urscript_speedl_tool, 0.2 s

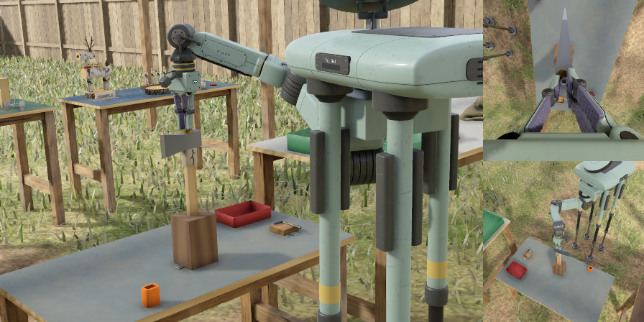R -171 358 1951, 0 100 -1, -71 0 70, 10. Base. Camera 784, -1 24 97, 100 4 0

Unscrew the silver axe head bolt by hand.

speedl(in_tool([-0.003, -0.001, 0.000, -0.01, -0.04, -1.95]), a=5)
rq_move(255)
set_base([0.000, 0.000, 0.00])
